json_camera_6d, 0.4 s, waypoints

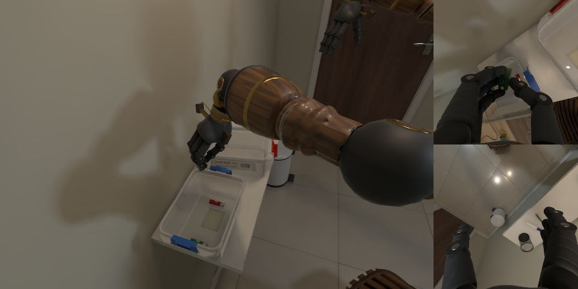R 468 -371 871, 9 76 64, -91 32 -26, 126, tips 0 -75 145, 23 74 147, 0 74 147, -23 74 147. L -38 39 671, -33 74 59, 80 -11 59, 13, tips 0 14 145, 23 -7 145, 0 -17 147, -23 -6 144. Camera 1685, -9 -76 -64
{"right": {"position": [0.468, -0.371, 0.871], "rotation": [0.403, 0.561, -0.723, -0.911, 0.323, -0.258], "gripper": 0.126, "thumb": [0.000, -0.075, 0.145], "index": [0.023, 0.074, 0.147], "middle": [0.000, 0.074, 0.147], "ring": [-0.023, 0.074, 0.147]}, "left": {"position": [-0.038, 0.039, 0.671], "rotation": [-0.503, -0.666, 0.552, 0.797, -0.111, 0.593], "gripper": 0.013, "thumb": [0.000, 0.014, 0.145], "index": [0.023, -0.007, 0.145], "middle": [0.000, -0.017, 0.147], "ring": [-0.023, -0.006, 0.144]}}

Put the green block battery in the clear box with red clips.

{"right": {"position": [0.469, -0.372, 0.870], "rotation": [0.401, 0.563, -0.723, -0.912, 0.322, -0.256], "gripper": 0.126, "thumb": [0.000, -0.075, 0.145], "index": [0.023, 0.074, 0.147], "middle": [0.000, 0.074, 0.147], "ring": [-0.023, 0.074, 0.147]}, "left": {"position": [-0.012, -0.005, 0.710], "rotation": [-0.242, -0.774, 0.585, 0.915, 0.018, 0.402], "gripper": 0.000, "thumb": [0.000, 0.003, 0.141], "index": [0.023, -0.006, 0.144], "middle": [0.000, -0.001, 0.142], "ring": [-0.023, -0.006, 0.144]}}
